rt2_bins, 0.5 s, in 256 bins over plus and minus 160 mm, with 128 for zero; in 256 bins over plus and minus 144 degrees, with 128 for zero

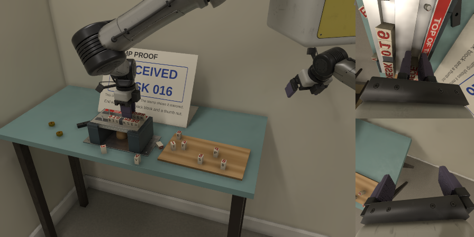R 262 -120 961, 57 0 -82, 0 -100 0, 94. L 397 491 865, 0 0 -100, 86 -51 0, 18. Base. Camera -592 498 1422, 84 -17 -52, -20 -98 0

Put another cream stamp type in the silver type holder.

0 128 128 128 128 128 128 0 128 128 133 128 128 128 176 128 128 128
